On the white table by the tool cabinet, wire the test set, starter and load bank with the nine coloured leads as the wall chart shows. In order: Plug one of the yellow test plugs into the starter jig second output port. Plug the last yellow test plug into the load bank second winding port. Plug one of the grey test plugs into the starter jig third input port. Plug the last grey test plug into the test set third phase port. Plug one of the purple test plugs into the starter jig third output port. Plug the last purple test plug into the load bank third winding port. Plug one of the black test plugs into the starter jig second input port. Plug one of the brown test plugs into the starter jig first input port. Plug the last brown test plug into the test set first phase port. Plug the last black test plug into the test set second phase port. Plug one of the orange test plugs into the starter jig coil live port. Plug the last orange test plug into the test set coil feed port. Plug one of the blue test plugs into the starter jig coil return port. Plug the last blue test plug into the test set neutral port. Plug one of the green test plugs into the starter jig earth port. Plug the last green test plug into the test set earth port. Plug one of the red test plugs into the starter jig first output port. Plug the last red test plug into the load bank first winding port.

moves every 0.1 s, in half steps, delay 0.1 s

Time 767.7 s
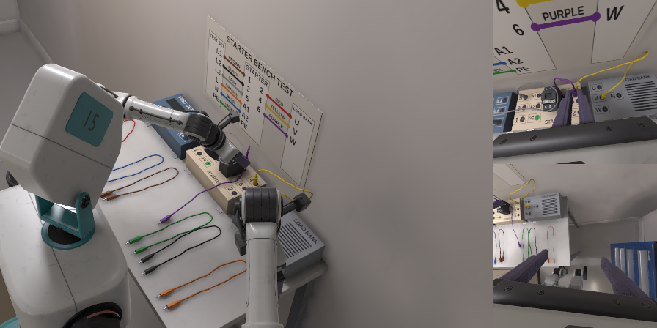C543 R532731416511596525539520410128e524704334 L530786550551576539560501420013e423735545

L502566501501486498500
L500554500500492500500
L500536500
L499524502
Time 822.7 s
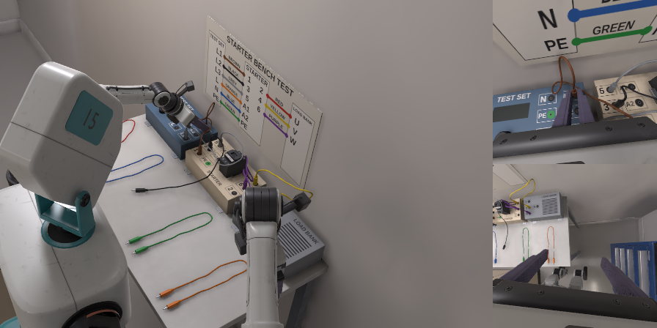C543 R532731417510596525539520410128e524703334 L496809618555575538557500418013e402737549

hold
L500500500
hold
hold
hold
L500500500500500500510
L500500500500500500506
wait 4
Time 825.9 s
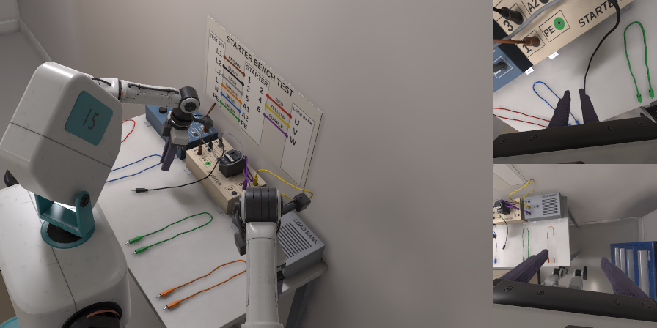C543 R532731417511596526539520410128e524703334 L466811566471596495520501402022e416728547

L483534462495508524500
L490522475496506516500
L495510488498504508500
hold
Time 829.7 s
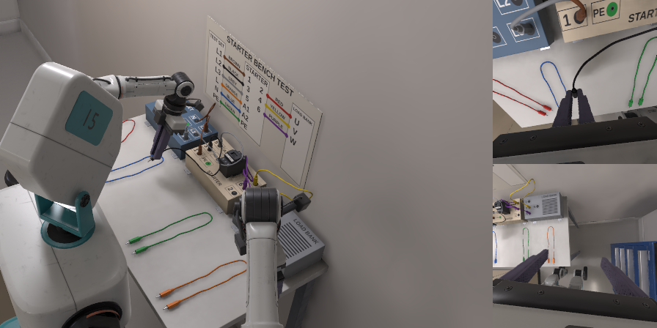C543 R532731417510596526539520410128e524703334 L459806576474595483555500416013e415729547

L522466540516476477500e465480503
L520466539517476479500e466482501
L520466539519474480500e468486502
L523466539521474481500e470486501
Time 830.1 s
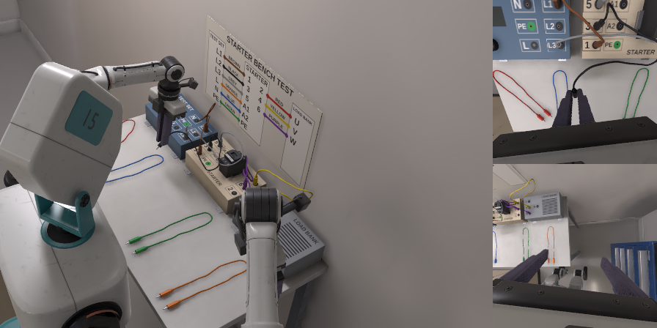C543 R532731417510596526539520410128e524703334 L463798585492599492570500428013e408725547

L521468538520476483500e474486498
L522470536520476483500
L524472537522474484500
L526472538523474485500
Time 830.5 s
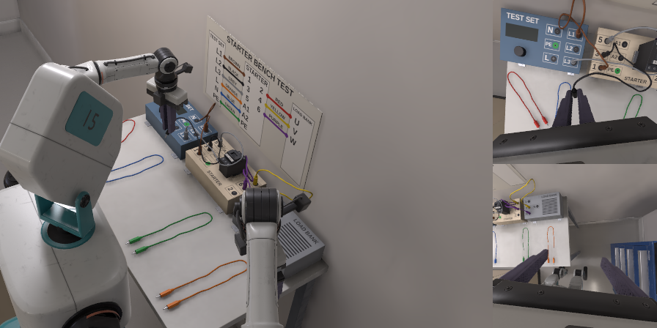C543 R532731416510596526539520410128e524703334 L468791593505600507582500443013e403723547

L529474537522474487500
L529478535524476488500
L532482534526476488500
L532486534525474490500
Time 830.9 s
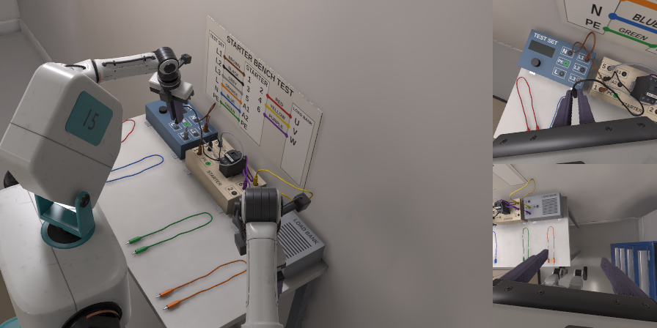C543 R532731417510596526539520410128e524703334 L474786601511596526592500460013e401721547

L535490533524474492500
L537496532526474493500
L538502531526474493500e540492496
L537508530525476495500e548492493
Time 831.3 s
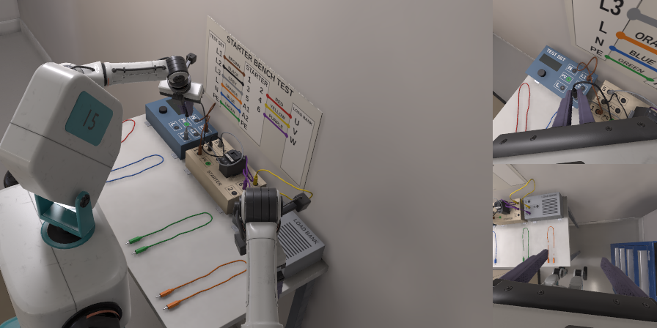C543 R532731417511596525539520410128e524703334 L482784608510588546598500479013e406720547

L532520525527476496500e552506495
L527534518528474498500e549526496
L517546506526476497500
L505552498523480498500
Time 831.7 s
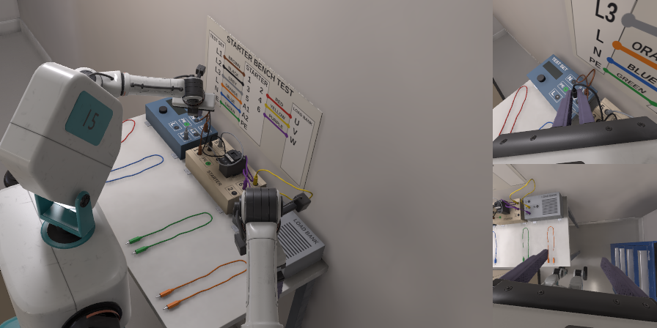C543 R532731417511596526539520410128e524703334 L489790613501577563600501497013e417722545

L500554496518484500500
L500552496512488499500e523538498
L499542497
L498528499502498501500
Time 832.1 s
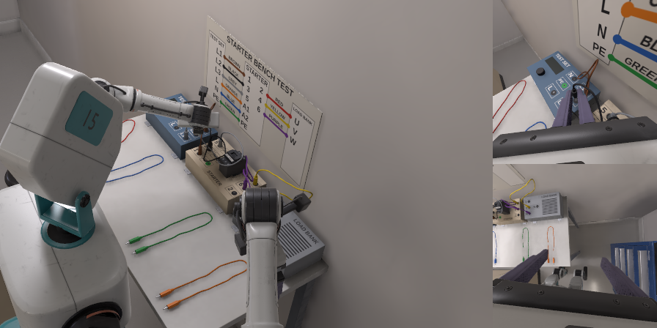C543 R532731416510596526539520410128e524703334 L489801612494569572600500508013e424729545

L497518501
L497516501
L499516502
L500518500498500499500
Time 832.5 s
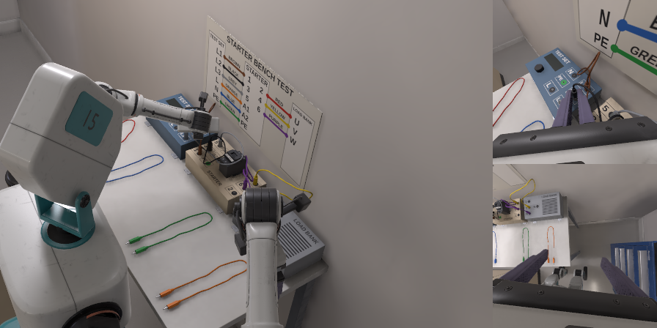C543 R532731416511596526539520410128e524703334 L489805612494569572600500509013e425732544

L500516500
hold
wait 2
L498522499496500500500
L498532499495500502500
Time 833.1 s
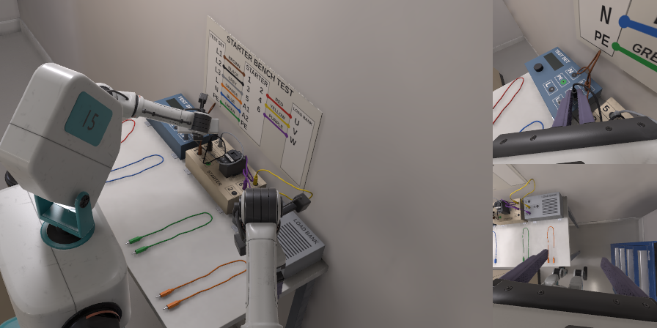C543 R532731416511596526539520410128e524703334 L489806612494569572600500509013e426732544

L496540498495500502500
L495548497490500502500
L495546497
L496538498
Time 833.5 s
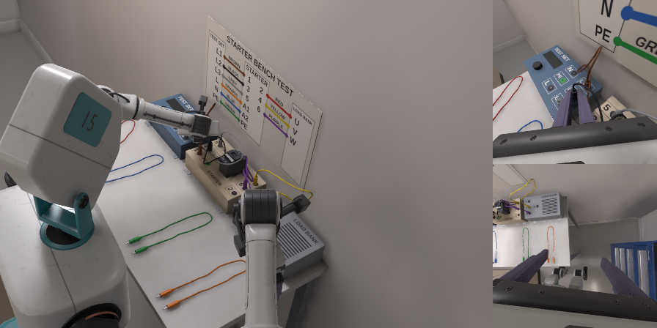C543 R532731416511596526539520410128e524703334 L489808612493569572600500509013e427734544

L496528498495500502500
L498516499497502501500
L500508500497502501500
L502500501498500499500
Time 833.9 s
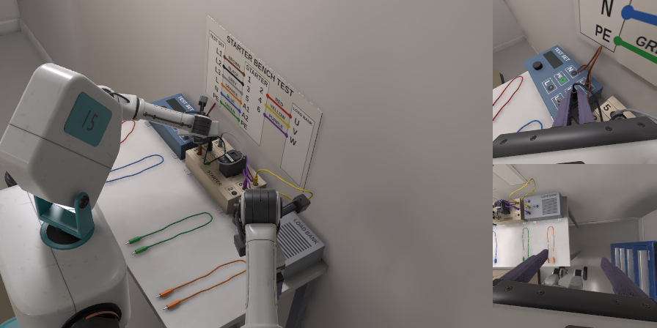C543 R532731416511596526539520410128e524703334 L489808612493568573600500509013e426734544

hold
hold
hold
L502500501500502500510
L502500501500502500506
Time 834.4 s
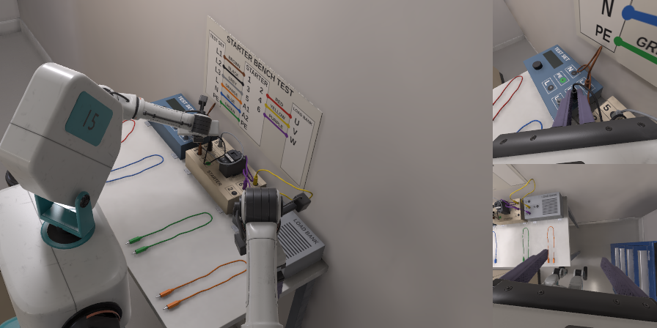C543 R532731416511596526539520410128e524703334 L489808612493569572600500509013e426734544

hold
hold
hold
L498500499
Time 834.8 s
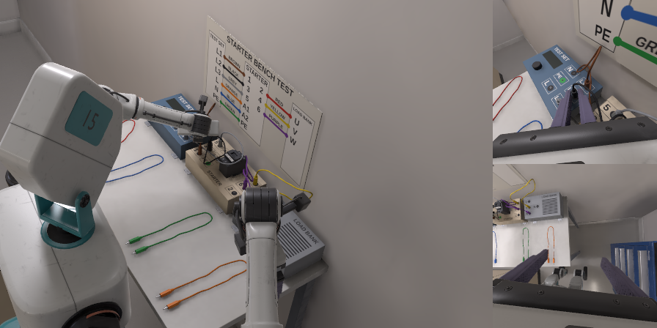C543 R532731416511596526539520410128e524703334 L489808612494569572600500509019e426734544

L498490495498502499500
L499472488494504499500
L499450479487510500500e470466507
L498434468480516499500e453456508
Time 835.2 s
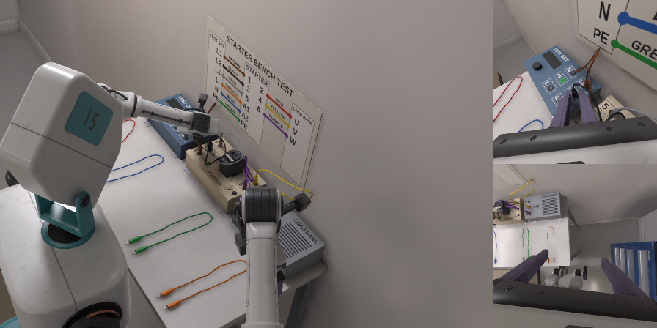C543 R532731417510596526539520410128e524703334 L489805611495571571600500507019e424732545

L500432446478520500500e450458506
L503444423475520501500
L509462406474520503500
L514482397475520505500
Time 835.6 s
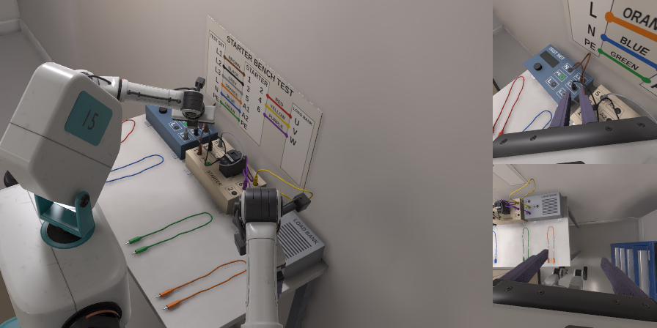C543 R532731416510596526539520410128e524703334 L490791597505582557600499491019e412723546

L516498392475520505503e496488498
L517506390475520505500e501490498
L515512391474520507500e508492497
L512518392474520507500
